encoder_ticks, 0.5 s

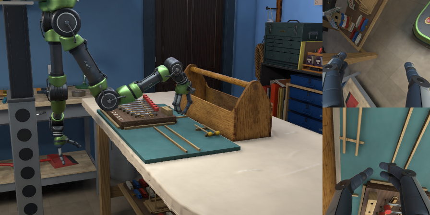R joints 4 20 99 14 -83 161, 624 -231 1063, -3 0 -100, -95 -31 2, 14, tips 0 -15 144, 12 15 146, -12 15 146. L joints 87 -5 59 -3 -71 -63, 161 451 664, 54 2 -84, -74 -47 -49, 126, tips 0 75 145, 12 -74 147, -12 -74 147. Torso joints 753. Base. Camera -150 -1919 1528, 35 91 -23, 93 -36 0
2092,2275,3175,2205,1107,3883,14,0,-15,144,12,15,146,-12,15,146,3043,1988,2723,2015,1244,1334,126,0,75,145,12,-74,147,-12,-74,147,753,0,0,2048

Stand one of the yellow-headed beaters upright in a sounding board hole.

2178,2362,2978,2149,1248,3945,18,0,-18,145,12,17,147,-12,17,147,3044,1989,2722,2015,1245,1334,126,0,75,145,12,-74,147,-12,-74,147,753,0,0,2048
